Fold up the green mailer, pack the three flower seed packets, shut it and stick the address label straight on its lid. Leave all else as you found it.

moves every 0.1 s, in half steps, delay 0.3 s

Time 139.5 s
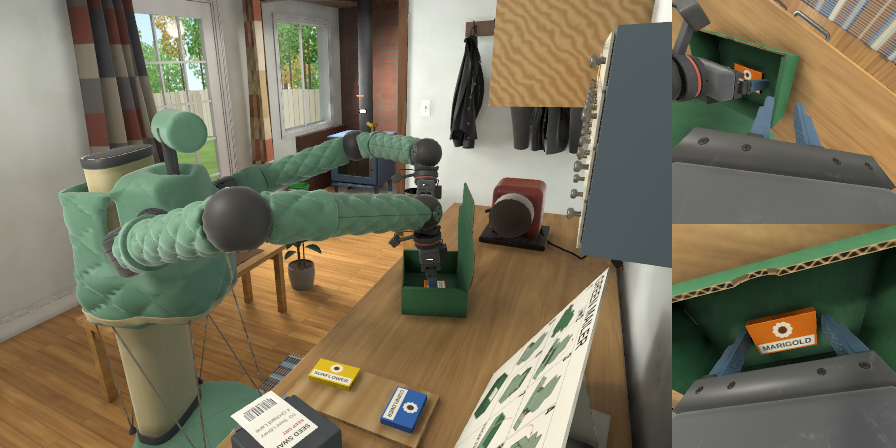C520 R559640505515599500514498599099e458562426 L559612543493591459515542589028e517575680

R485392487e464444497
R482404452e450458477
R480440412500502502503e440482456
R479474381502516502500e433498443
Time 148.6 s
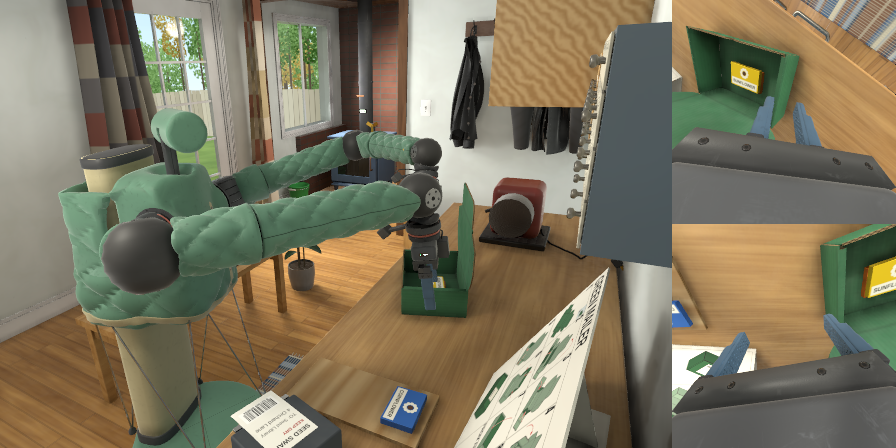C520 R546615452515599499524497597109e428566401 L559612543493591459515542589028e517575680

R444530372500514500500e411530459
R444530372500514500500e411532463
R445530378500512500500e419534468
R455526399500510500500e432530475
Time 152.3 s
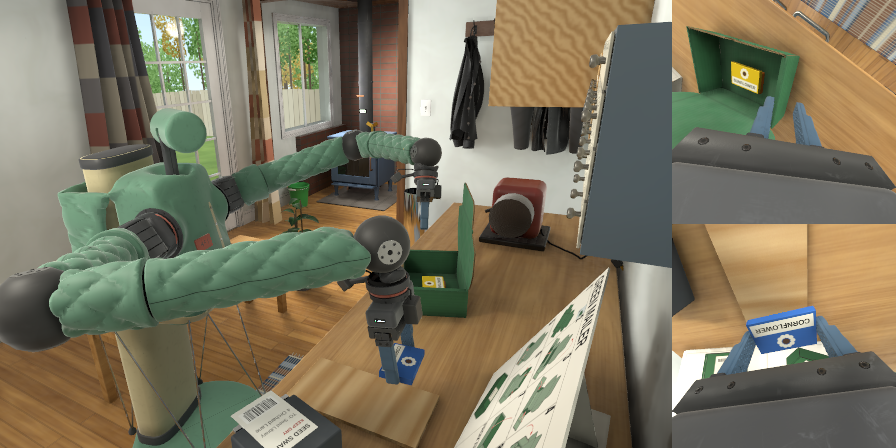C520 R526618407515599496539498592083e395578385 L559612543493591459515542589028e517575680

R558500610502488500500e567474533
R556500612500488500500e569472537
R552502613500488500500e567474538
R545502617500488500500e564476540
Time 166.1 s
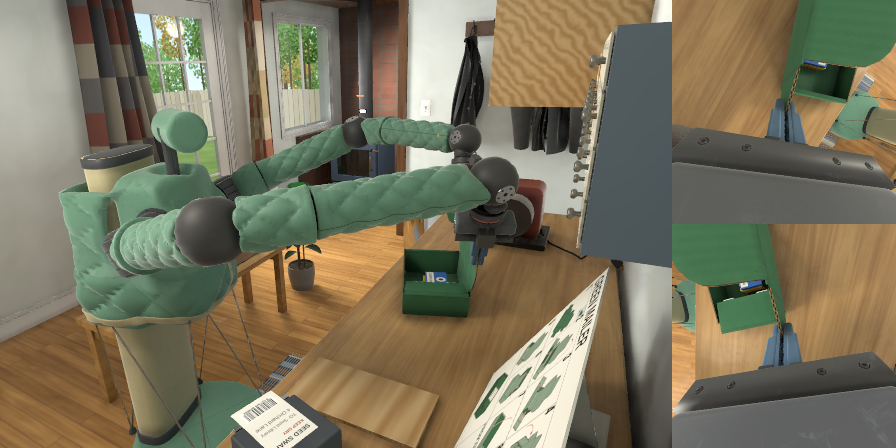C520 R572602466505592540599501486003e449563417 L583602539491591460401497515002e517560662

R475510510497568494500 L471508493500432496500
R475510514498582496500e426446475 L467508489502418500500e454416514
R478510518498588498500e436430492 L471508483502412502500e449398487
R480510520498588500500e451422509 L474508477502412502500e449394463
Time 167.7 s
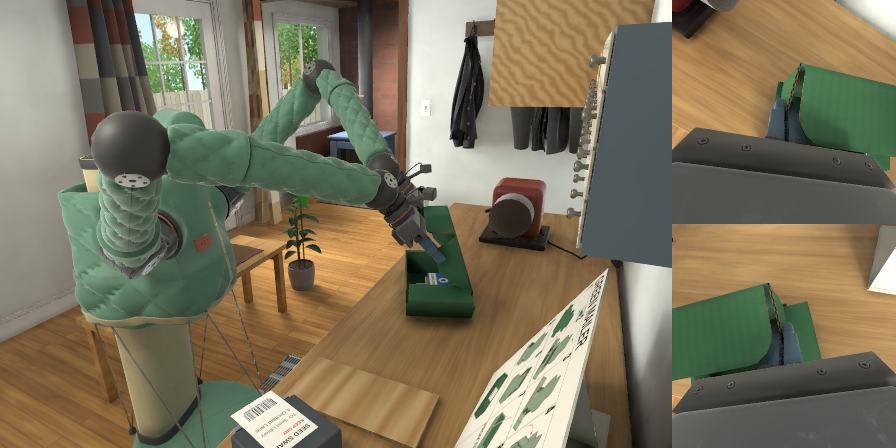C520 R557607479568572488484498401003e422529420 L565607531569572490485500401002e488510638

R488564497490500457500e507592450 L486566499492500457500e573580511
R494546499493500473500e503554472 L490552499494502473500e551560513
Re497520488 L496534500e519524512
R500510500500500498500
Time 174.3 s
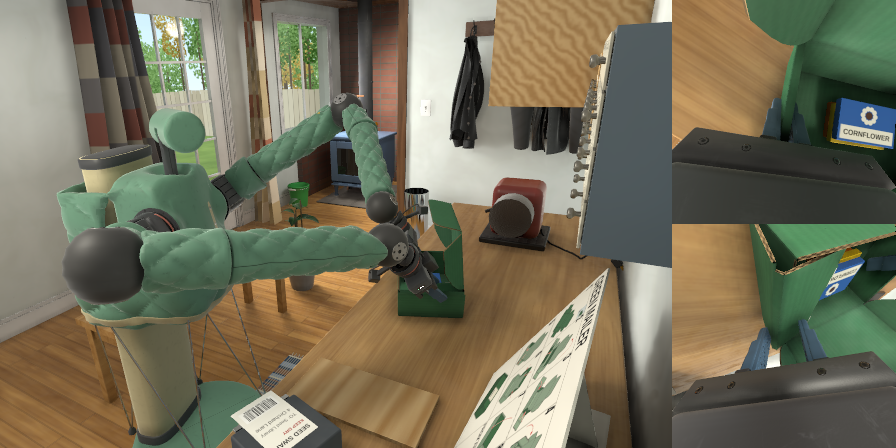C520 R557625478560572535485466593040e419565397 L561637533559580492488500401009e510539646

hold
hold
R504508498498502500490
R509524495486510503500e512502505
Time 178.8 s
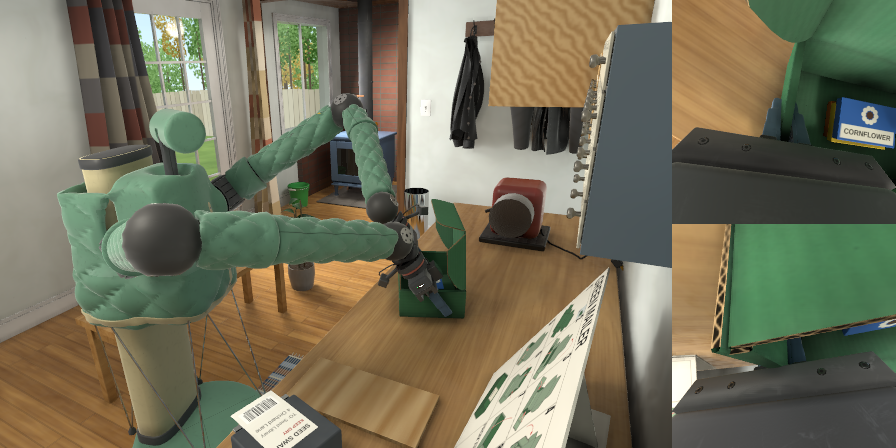C520 R561638475558581493511500599009e434562407 L561637532559580493488500401009e510539646

R482474500 L486472503
R468454503 L476452502e472458515
R458440502504504498500 L470440503500502498500e468452519
R458438500528528503500 L472436503504512502500e469460533
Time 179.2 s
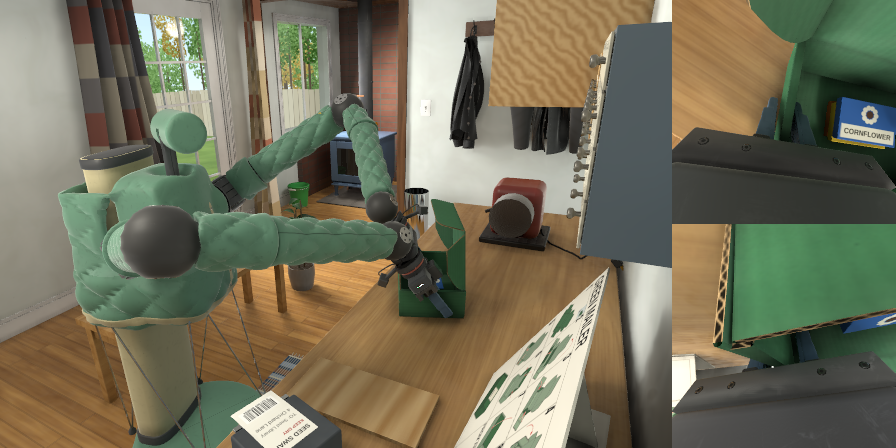C520 R561637476560580494511500599028e433562406 L560636533559580493488500401028e509538647

R464440497552554505500 L479438508507520507500e472472546
R477452492558560505500 L491450511507522509500e477482548
R487462485552554507500 L499464510505520507500e484490545
R494470483545548508500 L505470511505520507500e486494541
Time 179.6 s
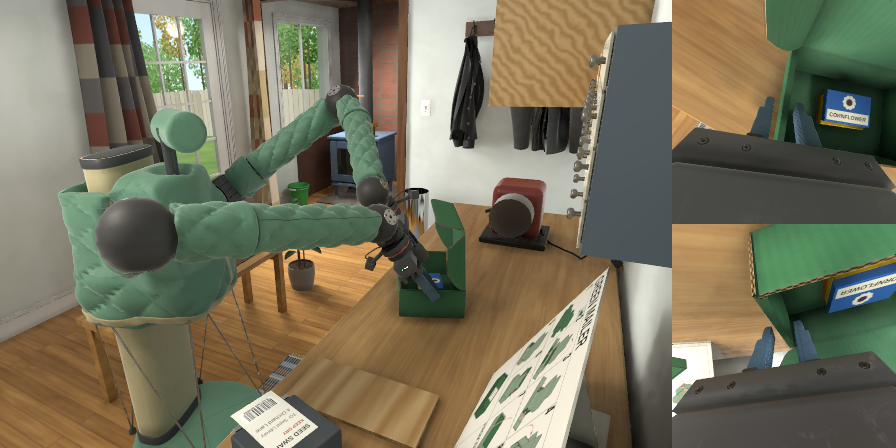C520 R553625476560580494518493598028e425559403 L554624534560580491485501401028e504531651

R496472484541548508500 L505472513505518507500
R498472482541548510500e477496492 L507472513504518504500
R500470478541548510503e477494492 L509474515504518504503
R504470474541550510500e479496492 L513474515504520504500
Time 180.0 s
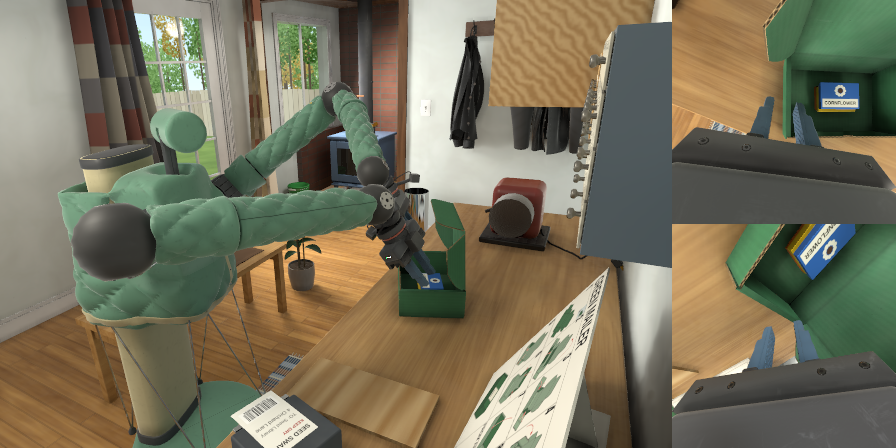C520 R549615474556583502555461574028e419560399 L553614536554583486469504405028e501530659

R504472474541550512504e482496494 L513472515504518504504
R506474474539550514500e486496497 L513474513504518504500
R507472473539550514500e486494497 L515472513504520504500
R506472474537550516500e488490499 L515474513504520504500
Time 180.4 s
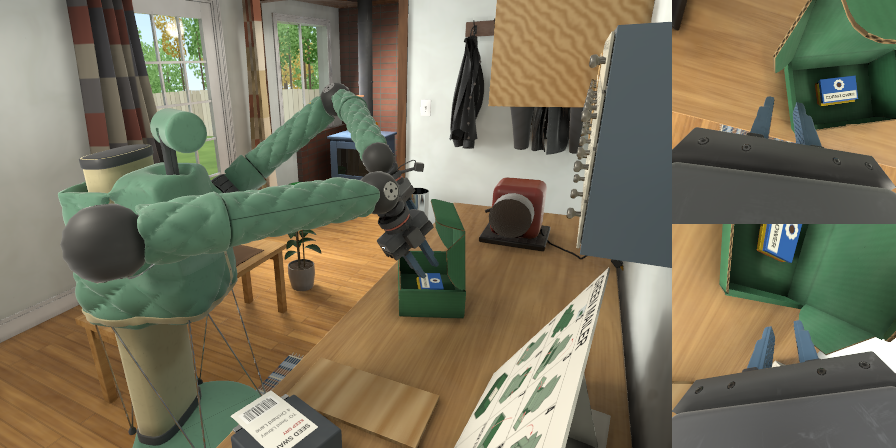C520 R548608470552585508578449536031e416559398 L554607540549585482457505410029e500531667

R508472477537552516503e490488501 L515474513502518504503
R513474487537552518500e499486506 L518474504502518504500
R519476494537552518500e507484511 L521478494502520504500
R524476496534552519500e511480513 L523480488502520504500
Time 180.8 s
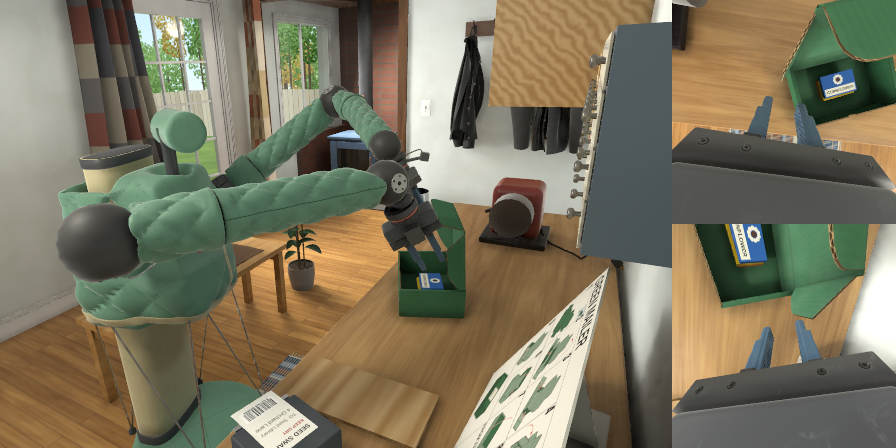C520 R549601465547587514588454491032e415559398 L557601543544587477445506417032e499533673

R524478498534552519503e515480515 L523480486502520502503
R525482508532548519500e516478518 L524484482502518502500
R523488512528544519500 L522490480502516502500
R517494512517528512500 L516496483500510502500
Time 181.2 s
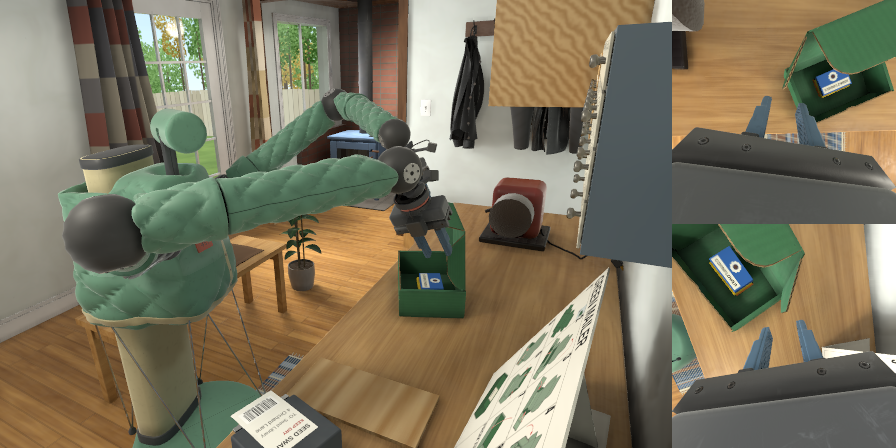C520 R553595464542589520581473449035e418556400 L560595543537589473433505426035e500536675

R508502503506512505500 L507502493500504500500
hold
hold
hold
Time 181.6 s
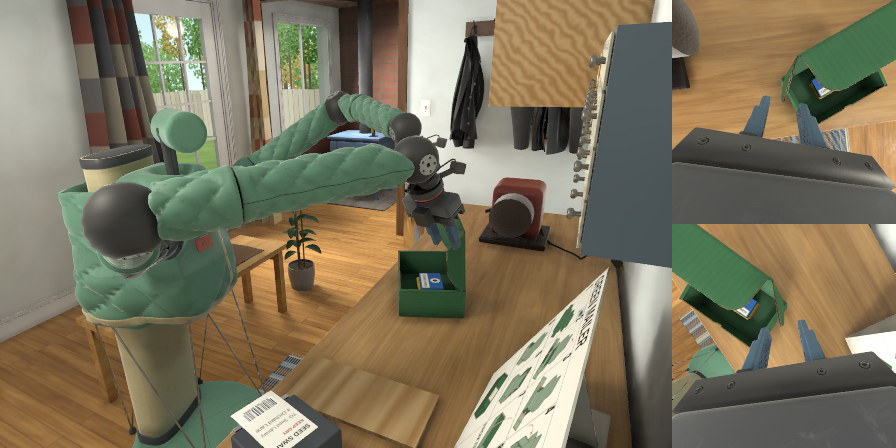C520 R557591466538589525564495424038e422553404 L565592541533589469426505433038e503539673

hold
R500504498
R500502498
hold
hold
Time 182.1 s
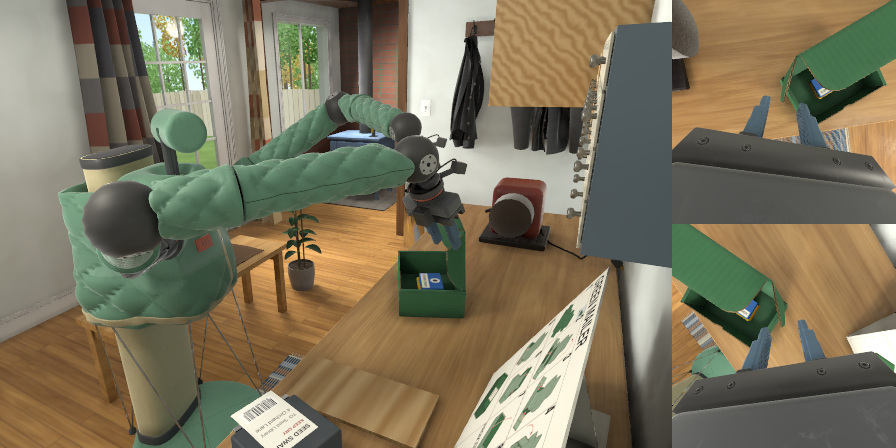C520 R557591466538589525563495423038e422553404 L564592541533589469425505434038e503539673

hold
R509534509502506500495 L511534487502504502494
R516562518502512502486 L520560478502510502486
R518566518502514502500 L524564478500510502500
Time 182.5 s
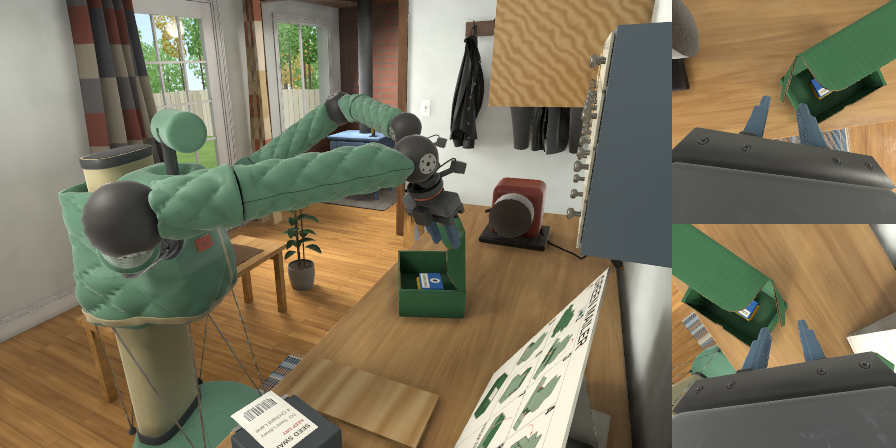C520 R557591467538589525563495423038e422553404 L564592540533589469425505434038e503539673

R515546511500510500470 L518544484500506500463
R504520504500504500500 L507520493
R500508502 L500508496
Le494492503
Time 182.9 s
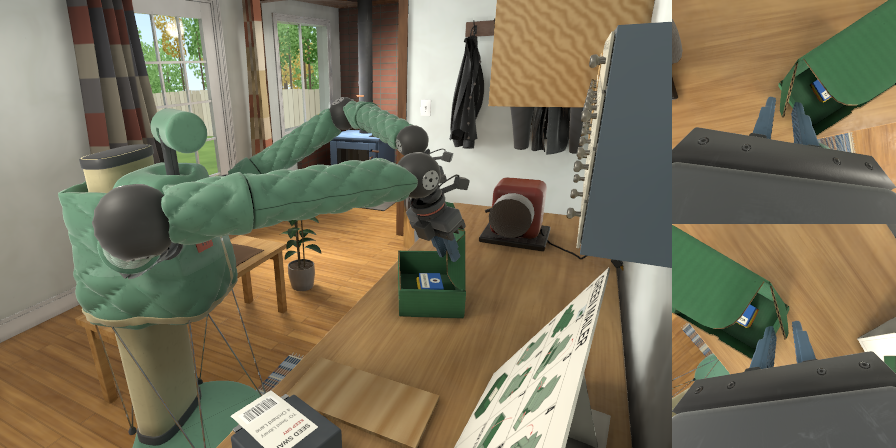C520 R559601470539589523557496418014e425554405 L568601537530590468422504438014e507544671

R502506500502502500500 L502506496500498502500
R500506504502514500500e489478505 L499506492498486502500
R497506508502530500500 L493508487498468502500
R495508516504550500500 L488508479496444502500
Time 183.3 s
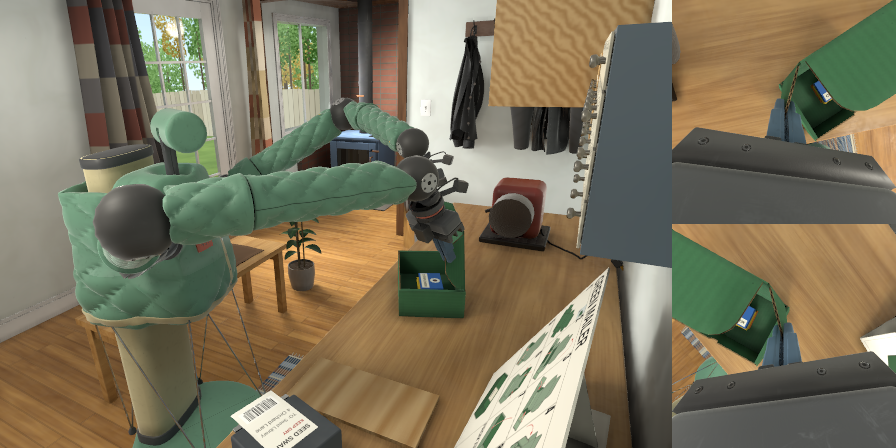C520 R559602470540589522556496417002e425554405 L568602537531590468422505438002e507544670

R494508520506564501500 L485508472496424502500e472430433
R494510524506572497500 L483510470494418497500e468422419
R492514523505570490500 L483514470493424491500e466430418
R486518521504556482500 L482518478492442483500e466440434
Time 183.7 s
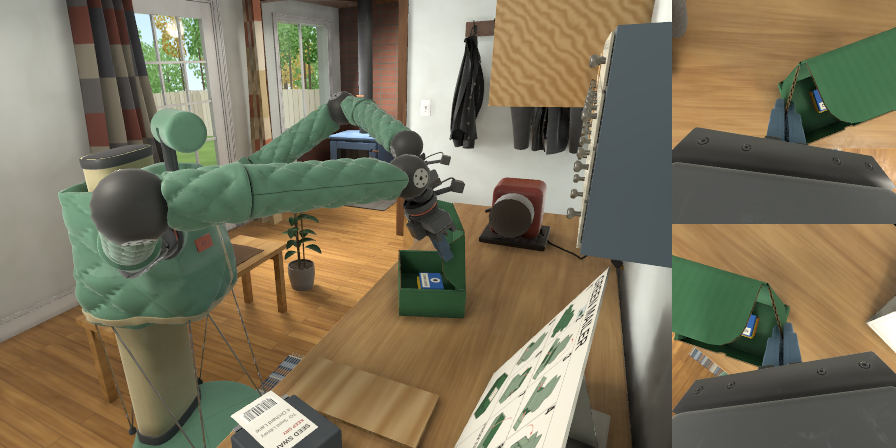C520 R558602473545589512531497405002e424549407 L566602535539589477444503417002e505538665

R483522510500530476500e475496490 L481522488492470475500e467452465
R486520503500510480500e477522472 L484520495496490480500
R494514499501504490500e484514480
R500508498
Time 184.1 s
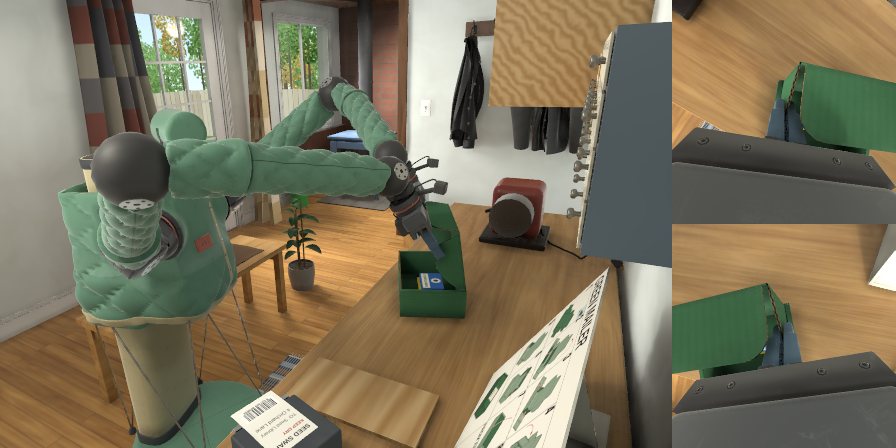C520 R556604478556583493488500401002e424537415 L562604530555583494488500401002e499524648

L502508500500500502500
R502506498500500502500
hold
hold
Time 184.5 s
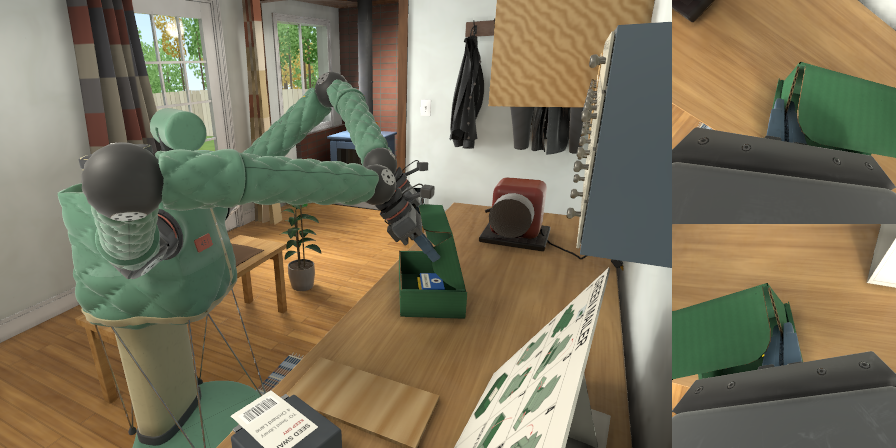C520 R554605478562578492486501401002e421540411 L560605530561579494490500400002e497521646

R498512498499500494500e485512485 L498512498499498494500
R490520497498500482500e477538466 L490522499498498480500
R480532496497500468500e468554453 L482532500497498468500
R476540498494500457500 L478540502496500457500
R476544500495500451500 L476546504494500453500e510508479
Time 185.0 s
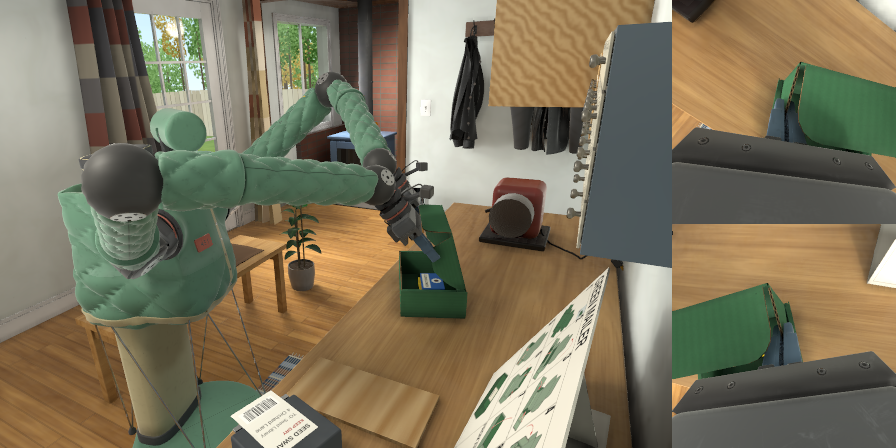C520 R554605478563577491486501401002e421541410 L560606530563577494490500400002e497521646

R480546500495500451500 L480548502493498451500e530532479
R486546501495500451500 L484548500492498453500
R492532499499500468500 L490532499495500469500
hold
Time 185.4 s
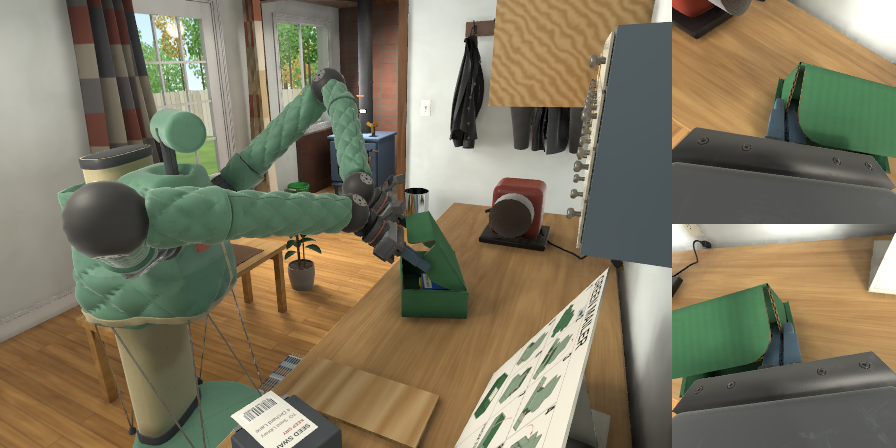C520 R549611479583555489486501401002e416554401 L555612531582556492490500401002e496519641

R500502500
L500504502
hold
hold
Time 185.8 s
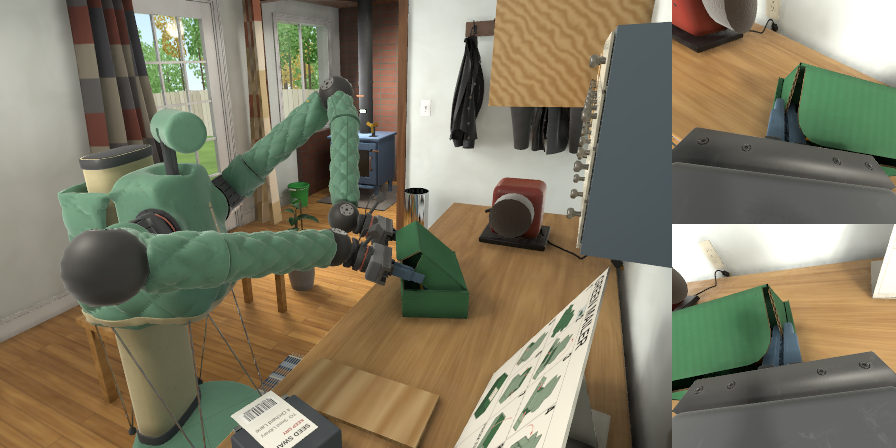C520 R547618479593534489487502401002e416567395 L553617531593535490490499401002e500524635

R502506496500500500520
hold
hold
hold
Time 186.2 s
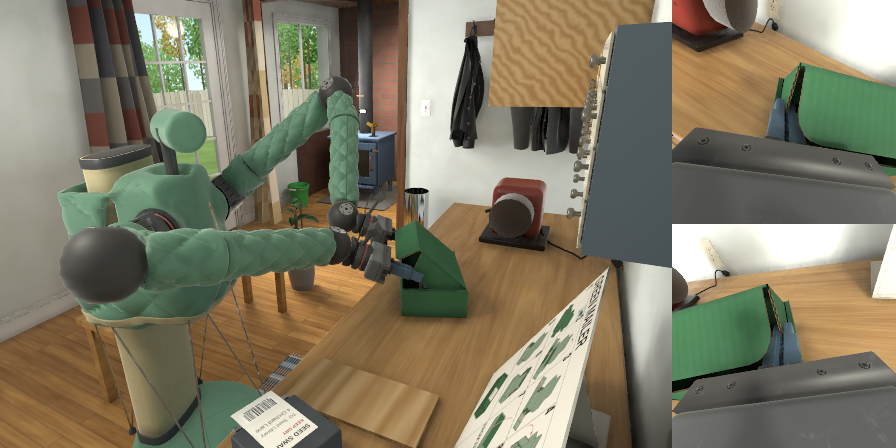C520 R546617479593534489487502401002e416566395 L553617531593535490490499401002e500524636

hold
hold
R496502500
R480494502e477514486
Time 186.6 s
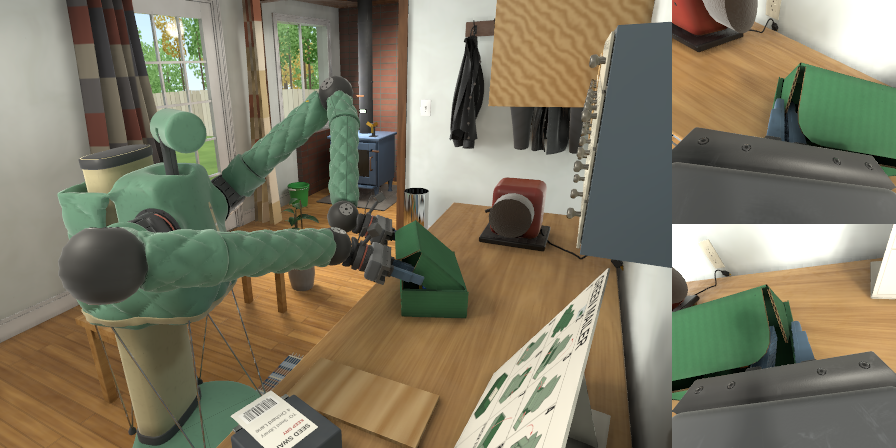C520 R546617479593534489487502401022e416567395 L553617531593535490490499401002e500524636

R462486496e460524476
R448480481e435518470
R455476470503500508500
R483474462507496527500
R510470461512494541492
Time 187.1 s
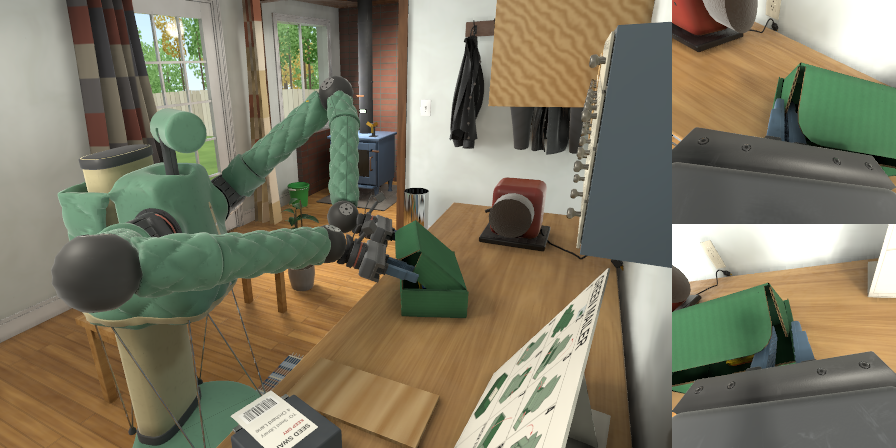C520 R542615479593534488487502401022e413569393 L553617531593535490490499401002e500524635

R525462470514492547500e481448512
R531458487514492547500e512464517
R536452499515492550490e538482520
R539454516517492556500e570494527
